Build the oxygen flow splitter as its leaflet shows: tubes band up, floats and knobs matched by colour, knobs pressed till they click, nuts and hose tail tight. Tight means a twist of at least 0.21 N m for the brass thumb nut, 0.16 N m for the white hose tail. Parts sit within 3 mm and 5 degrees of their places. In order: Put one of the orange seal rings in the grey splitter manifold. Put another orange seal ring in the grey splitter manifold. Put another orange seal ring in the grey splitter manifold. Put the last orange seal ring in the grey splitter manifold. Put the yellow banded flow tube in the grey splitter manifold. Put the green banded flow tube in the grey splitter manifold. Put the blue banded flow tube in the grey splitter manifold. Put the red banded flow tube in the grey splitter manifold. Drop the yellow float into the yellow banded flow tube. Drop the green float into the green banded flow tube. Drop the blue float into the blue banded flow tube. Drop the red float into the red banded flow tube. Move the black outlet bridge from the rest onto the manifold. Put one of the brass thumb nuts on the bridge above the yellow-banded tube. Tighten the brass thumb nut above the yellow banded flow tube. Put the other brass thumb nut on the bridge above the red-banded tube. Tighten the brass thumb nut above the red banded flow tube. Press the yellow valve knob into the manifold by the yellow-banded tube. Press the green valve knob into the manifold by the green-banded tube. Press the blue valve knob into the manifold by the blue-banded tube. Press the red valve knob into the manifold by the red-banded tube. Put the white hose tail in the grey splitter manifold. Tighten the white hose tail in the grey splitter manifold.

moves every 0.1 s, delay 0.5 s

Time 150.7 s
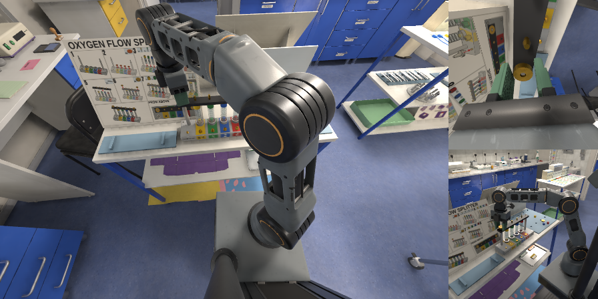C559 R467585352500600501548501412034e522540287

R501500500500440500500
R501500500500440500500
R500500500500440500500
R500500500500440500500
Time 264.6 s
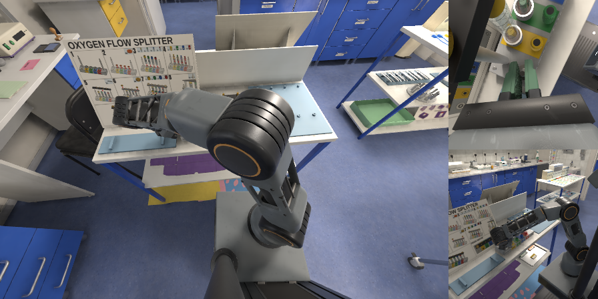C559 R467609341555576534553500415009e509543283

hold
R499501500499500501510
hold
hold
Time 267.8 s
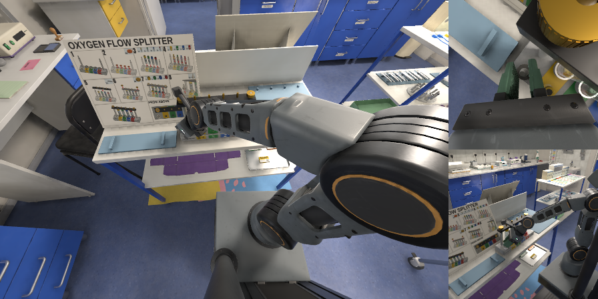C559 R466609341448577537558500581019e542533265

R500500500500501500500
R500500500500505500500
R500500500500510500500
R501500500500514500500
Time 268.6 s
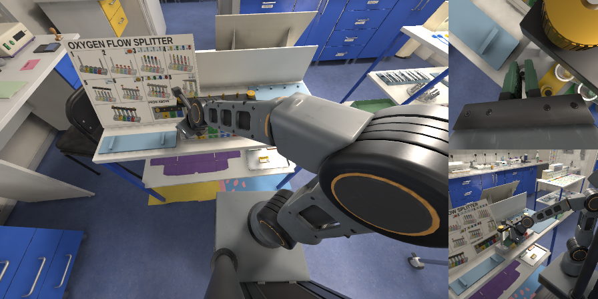C559 R466609341449577539560499580009e542533265

R501501500499528501500
R501500500500534501500
R501500500500540500500
R501501500500545501500
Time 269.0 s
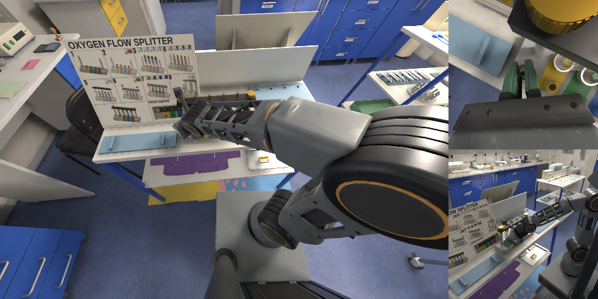C559 R466609341461577551578498563009e542533265

R501501500500548501500
R501501500500550501500
R501501500500550501500
R501501500501550501500
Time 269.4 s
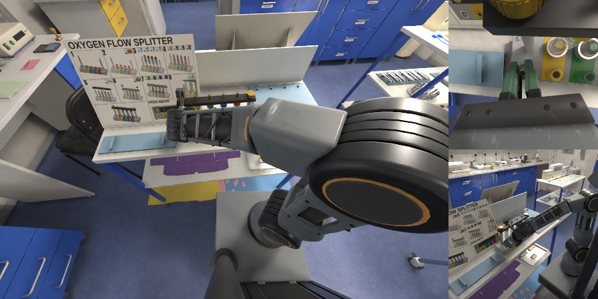C559 R466609341491576564599499516009e536534269

R501501500501550501500
R501501499500550501500
R501501499500547501500
R500501499500541500500
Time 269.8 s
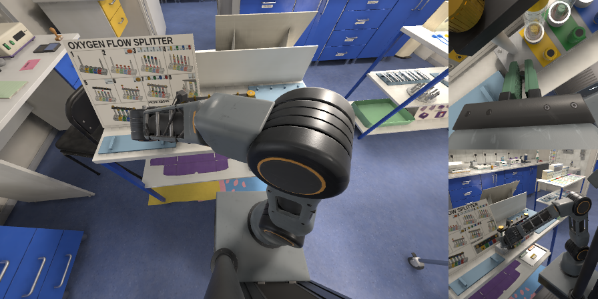C559 R467609341535576555585499448009e519538277

R500501499500530500500
R500501500500516501500
hold
hold
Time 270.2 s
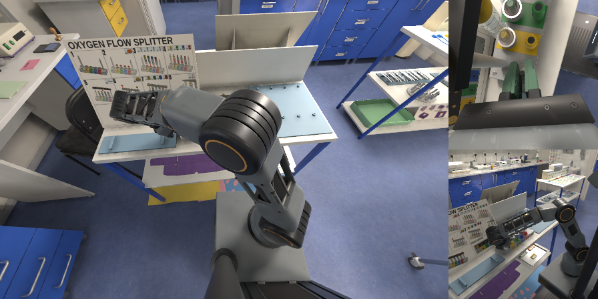C559 R467609341560576524537500407009e508545285

R500501500500500500510
hold
hold
hold
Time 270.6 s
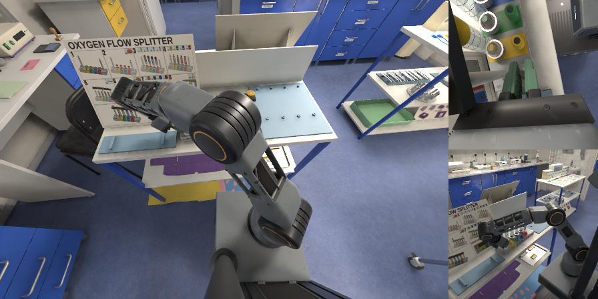C559 R467609341565576502502500400009e502551292

hold
R500500500500492500500
R500500500500483500500
R500499500500470500500
R500500501499458500500
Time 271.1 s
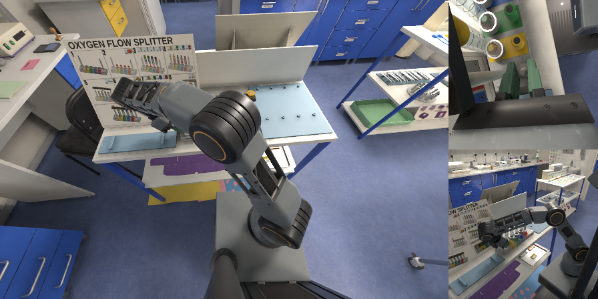C559 R467609341565576502502501400019e502551292

R500500501499451500500
R499499501500450500500
R499499501500450500500
R498499501500450500500
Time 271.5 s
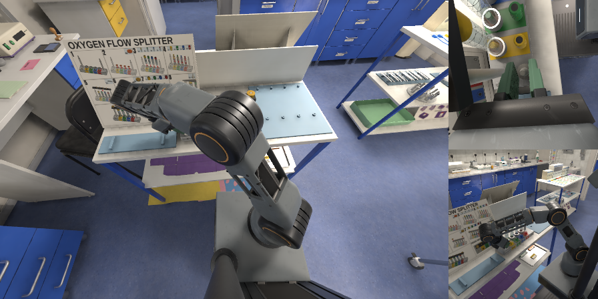C559 R467609341564576513519501402019e505547288

R499500501499451500500
R499500500499451500500
R498500500499453501500
R498500499499456501500
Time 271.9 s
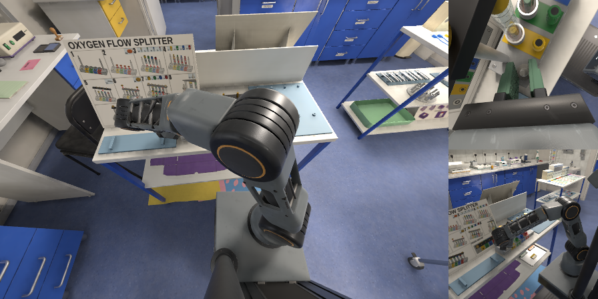C559 R467609341541576550578500437019e518538277

R499500499500461500500
R499499499500468500500
R499499500500474500500
R499499500500478500500
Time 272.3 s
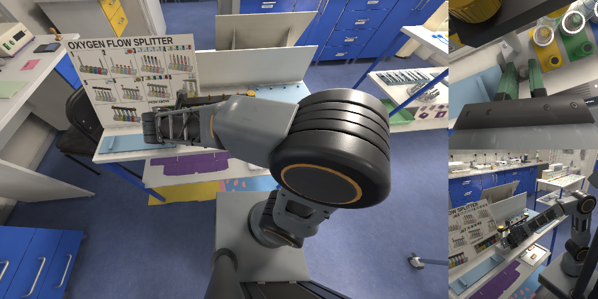C559 R467609342503576564600499496019e531534271

R500500500500481500500
R499500500500482500500
R499500500500483500500
R499500499500485500500
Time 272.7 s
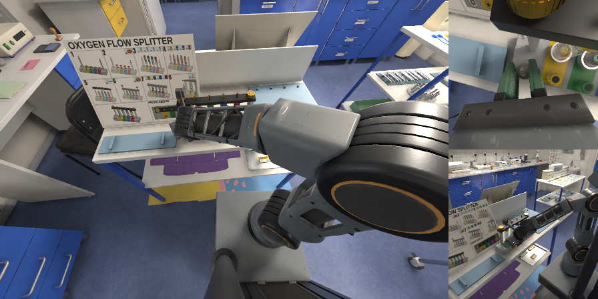C559 R466609341468577555586499551019e541533266

R499500499500489500481
hold
hold
hold
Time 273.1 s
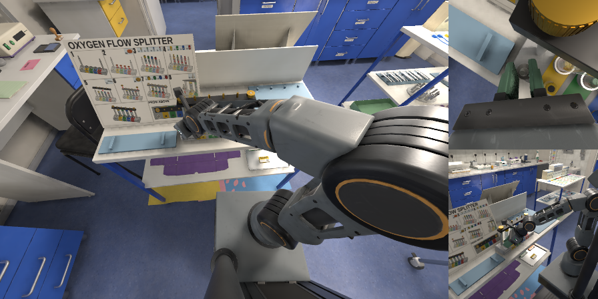C559 R466609341453577544568500573019e542533265

hold
hold
R500500500500502500500
R500500500500505500500
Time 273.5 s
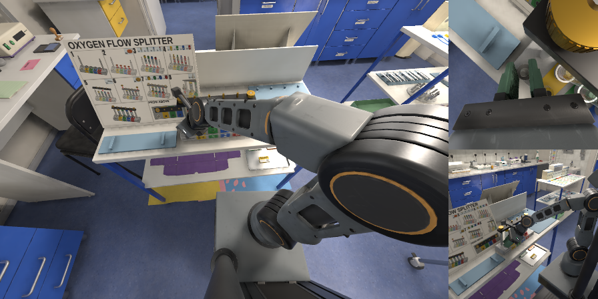C559 R466609341447577536556499583019e542533265

R501500500500510500500
R501500500500514500500
R501500500500517500500
R500500499499518500500
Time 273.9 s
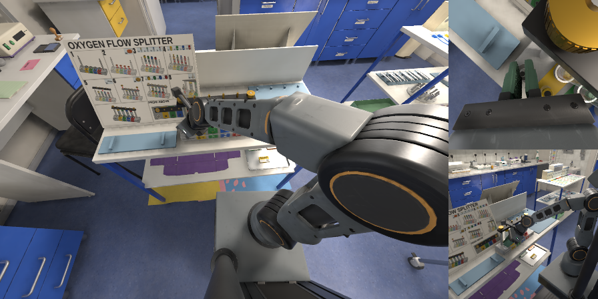C559 R466609341447577536556499583009e542533265

R500500499499519500500
R501500499499522501500
R501501500500527501500
R501500500500534501500
